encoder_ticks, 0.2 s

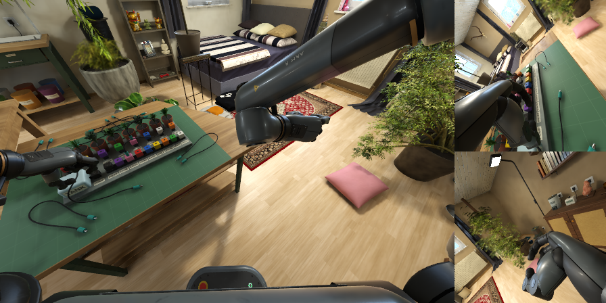R joints 141 45 -134 117 -97 101 38, 501 -244 264, 83 -43 -35, -47 -88 -1, 5, tips 17 31 107, 25 62 109, 6 44 75, -13 40 66. L joints 56 140 -90 126 -28 27 102, 394 428 140, 13 13 -98, -84 54 -4, 15, tips 17 -24 108, 26 -67 109, 6 -44 75, -13 -40 66. Torso joints 512. Base. Head -1 47. Camera 129 -2 526, 68 -2 -74, -3 -100 0
3653,2561,528,3379,939,3192,2485,5,17,31,107,25,62,109,6,44,75,-13,40,66,2690,3645,1023,3479,1733,2352,3204,15,17,-24,108,26,-67,109,6,-44,75,-13,-40,66,512,0,0,2048,2031,2587

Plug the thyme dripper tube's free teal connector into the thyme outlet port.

3652,2561,528,3379,939,3193,2485,5,17,31,107,25,62,109,6,44,75,-13,40,66,2741,3618,982,3457,1747,2400,3093,13,17,-26,108,26,-65,109,6,-44,75,-13,-41,66,512,0,0,2048,2031,2587
